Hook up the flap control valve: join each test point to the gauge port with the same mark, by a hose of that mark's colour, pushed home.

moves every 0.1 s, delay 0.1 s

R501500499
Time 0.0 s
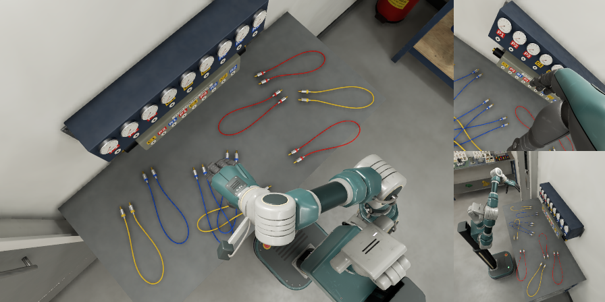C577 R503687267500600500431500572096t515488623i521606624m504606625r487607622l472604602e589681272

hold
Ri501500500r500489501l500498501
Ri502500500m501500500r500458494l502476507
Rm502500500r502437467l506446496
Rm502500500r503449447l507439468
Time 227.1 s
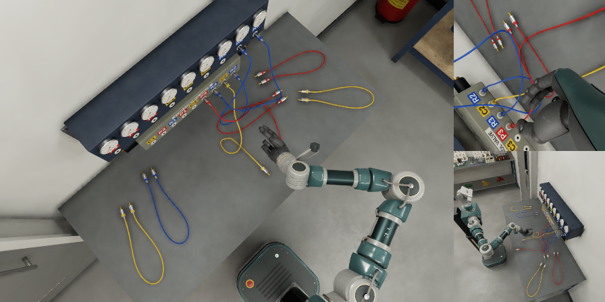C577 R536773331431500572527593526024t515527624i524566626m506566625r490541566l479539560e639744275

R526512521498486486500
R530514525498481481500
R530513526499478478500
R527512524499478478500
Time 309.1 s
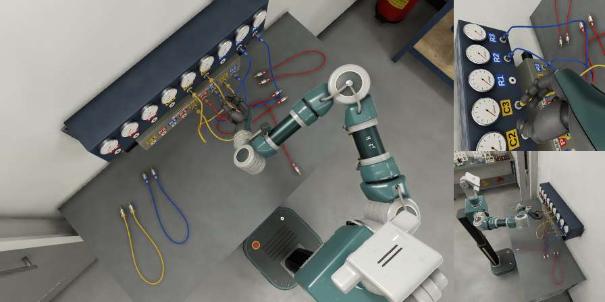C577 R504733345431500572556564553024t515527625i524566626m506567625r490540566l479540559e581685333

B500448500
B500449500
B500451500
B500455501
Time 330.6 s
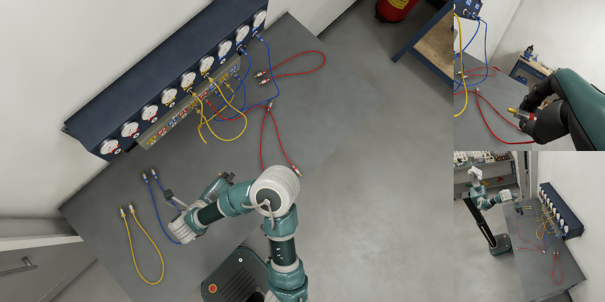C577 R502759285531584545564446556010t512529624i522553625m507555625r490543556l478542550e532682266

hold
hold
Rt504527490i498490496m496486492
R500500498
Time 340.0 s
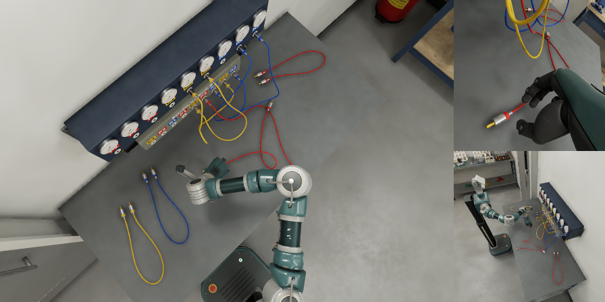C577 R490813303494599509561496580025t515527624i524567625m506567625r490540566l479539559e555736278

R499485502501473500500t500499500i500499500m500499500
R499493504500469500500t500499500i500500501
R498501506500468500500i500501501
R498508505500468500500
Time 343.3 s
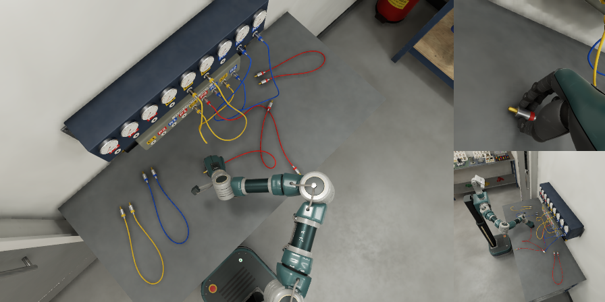C577 R485827304489599501471496596013t514529625i524556626m506559626r490540566l479539559e573745275

Rt502508498i499496498m500498499
Rt503519494i498491496m499494496r500500498l500500498
Rt504529490i497487495m499490494r500500497
R501504500t504531488i497486494m499488494l501500497
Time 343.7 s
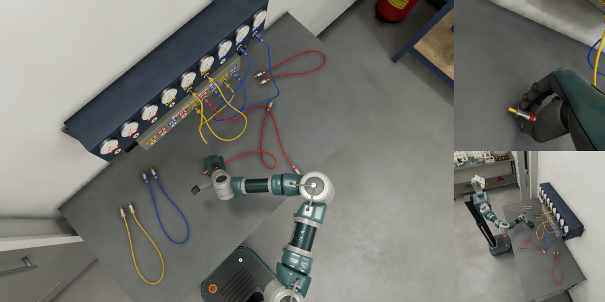C577 R485827304489599501471496596011t514529624i524554625m506557624r490540565l479540558e573745275

R501497500r500500497
R499488500501501500500t504529489r500500497l501501498
R496479497502503501500l500500498
R493473495505509501500r500500497l500500498
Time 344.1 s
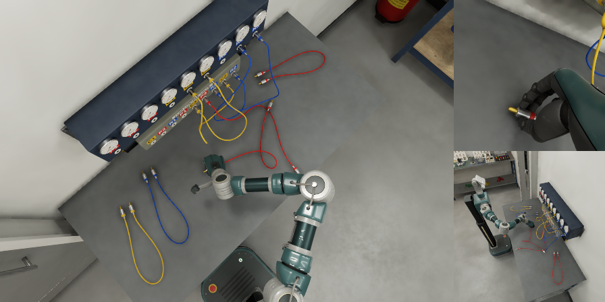C577 R484825305489599501472496596010t514531624i524554625m506557625r490540561l479540555e574745274

R491470495509517502500
R488470496512523502500i496485494r500501497l500501498
R487473497512526501500
R487478499512526500500
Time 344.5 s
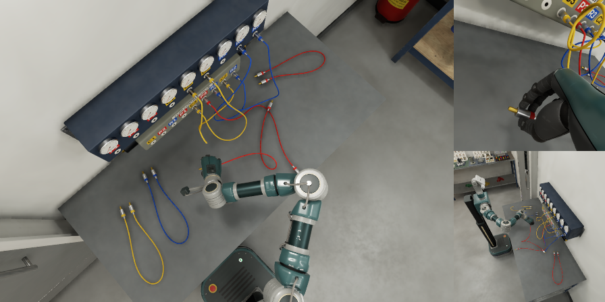C577 R481813304488598516496484599010t514531624i523555626m506557625r490541558l479540553e568743276

R487479500512526499500t504528489i498484493r500501498l500501498e448493507
R488481501513527498500
R487480502512527496500
R487481504511527495500r500502499e440489497
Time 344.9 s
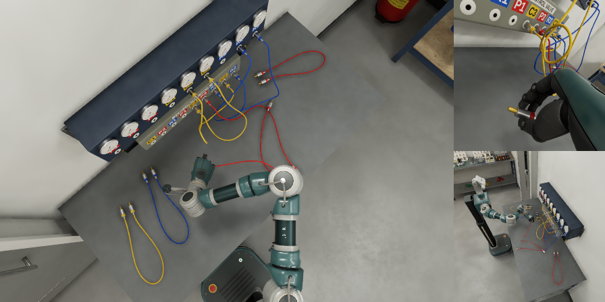C577 R476805306499594534531468589010t514531624i525554626m506557625r490542556l478542551e549740279

R486481506511526494500e438483492
R485478510511526493500e439480487
R486478515510526492500e442485483
R491475524508521494500e456486484
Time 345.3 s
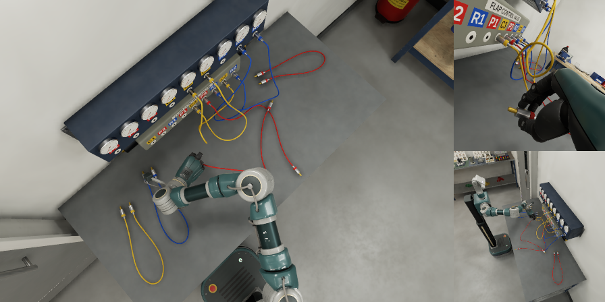C577 R471797310521587544556452567010t514531624i525554625m506557625r490543556l478542551e525735277

R500477532505512497500e481489491
R511481537
R519489534
R520494527
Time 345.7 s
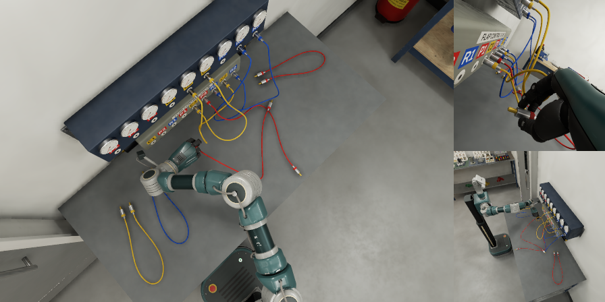C577 R473789323531583545564446555010t514531624i525554625m506557625r490543556l478542551e515729273

R517497519t504530488i495485494m500487494
R511498511
R505499504
hold
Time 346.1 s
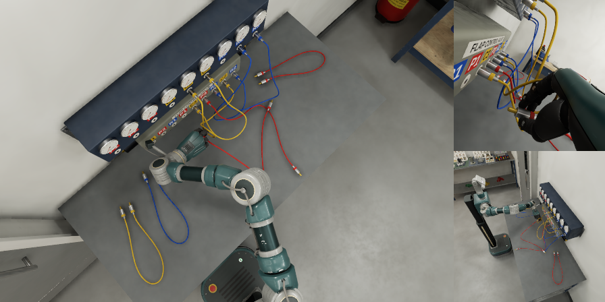C577 R479788331531583545564446555010t514531624i524554626m507557625r490543556l478542551e521729274

hold
hold
hold
hold
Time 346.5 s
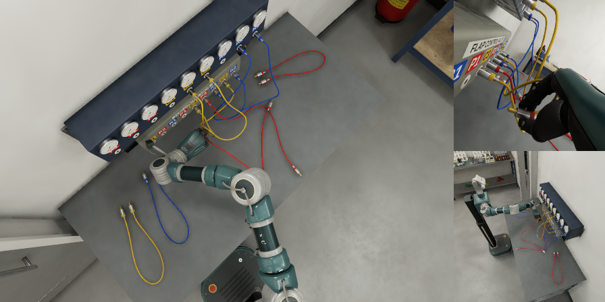C577 R479788331531583546564446555010t514531624i524554626m508557625r490543556l478542551e521729274

R495499503504503501500
R490498509507506501500
R484498515509507501500
R482498517509506501500
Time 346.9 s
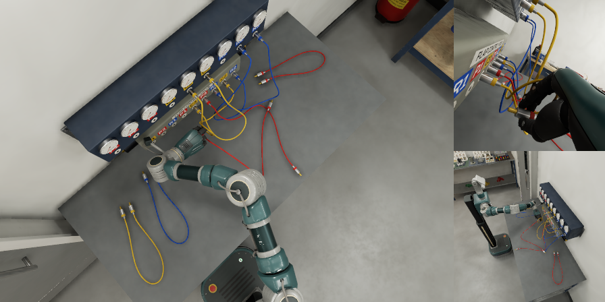C577 R476788334533581549567444549010t514531624i524554626m508557625r490543556l478542551e518730274

R482498518507504501500
R483498518
R486498514
R490499509
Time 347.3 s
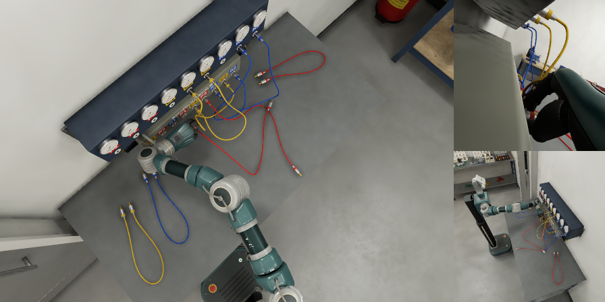C577 R469787342534578553570441541010t514531624i524554626m508557625r490543556l478542551e506737270

R494499505
R495499504
R496499502
R497499501
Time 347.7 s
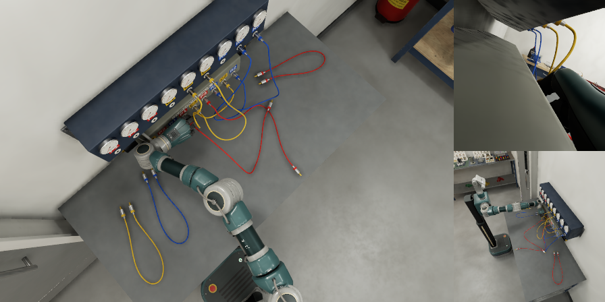C577 R466787345534578553570441541010t514531624i524554626m508557625r490543556l478542551e501740268

hold
R499499499
hold
hold
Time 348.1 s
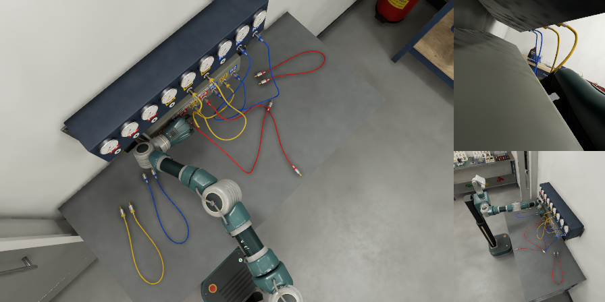C577 R466787345534577553570441541010t513531624i524554626m508557625r490543556l478542551e500741267

R498499499t506535485i495481492m498484492
R497499499t507541480i494478489m497481489
R495500500t507542479i493478489m496480489
R493502500t507543479i491479490m495479489
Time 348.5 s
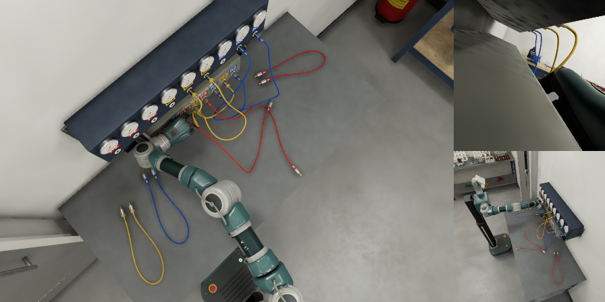C577 R466787346535577553570441540008t512532624i526553626m509558626r490543556l478542551e499742266

R493502500t508542478
R494502501t509542478i493476489m496478488
R495502501e496509498
R495502501m498476487e497510499
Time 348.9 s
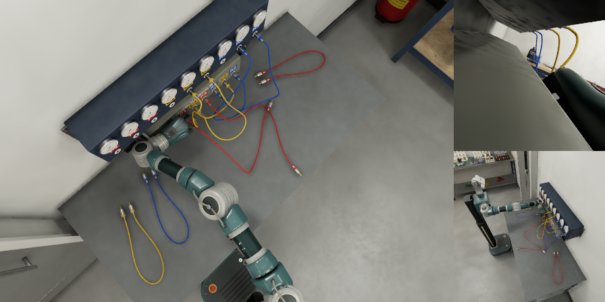C577 R465787346535577553570441540008t510534624i524555627m507559627r490543556l478542551e497743265

hold
hold
hold
hold
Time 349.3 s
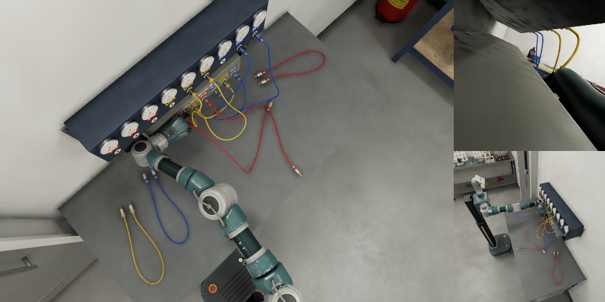C577 R464787346535577553570441540008t510534624i525555627m506559627r490543556l478542551e497745265

Rt511543477i492473487m498474485
R497503499
hold
R496503500t511544476
hold
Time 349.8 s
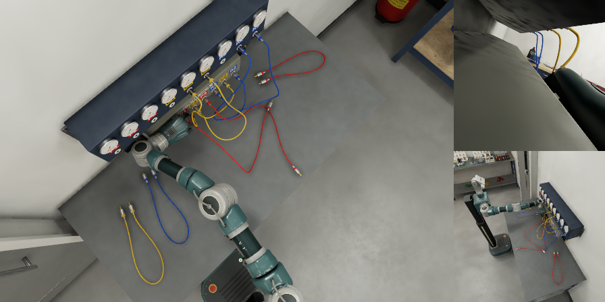C577 R464787346535577553570441540007t510534624i525554627m507559627r490543556l478542551e497745265

hold
hold
R498501499t511540480i492476489m497476487r499499501l500500501
R500500499t508522492i496490495m498488493r500497503l501499503
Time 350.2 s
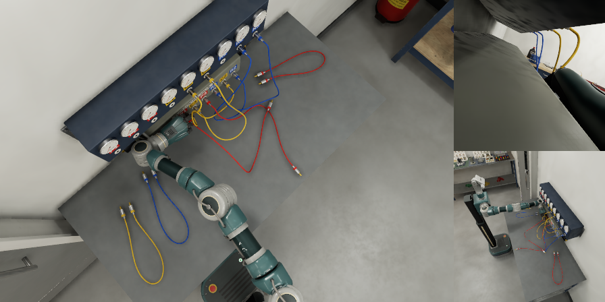C577 R464787347535577553570441540007t509535624i525555627m507560627r490543556l478542551e496746265

Rt506500499i499505498m499502497r500497508l501498507
R500500499t505492501i500513500m499508498r500499505l500498505
Rt506491500i501515499m500507498r500500503l500499503
R502498497501499501500t504491501i499510499m500506500r500500502l500500502
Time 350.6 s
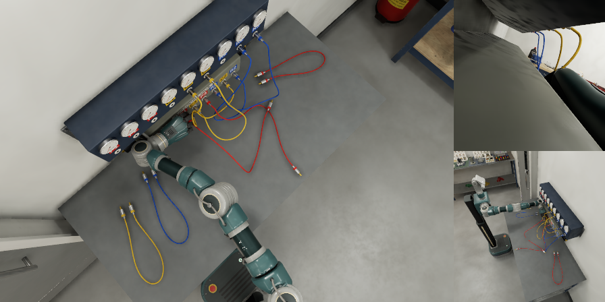C577 R464788347534577553569441541014t512532624i525560626m506563625r490540562l479540556e497745266

R506498493506496503500t503494500i498502499m500504500
R510499488511492506500t501497500r500500502
R515500485517489514500t499501500i500498500r500500502l501500501
R516502485519487521500t498502500r500500502
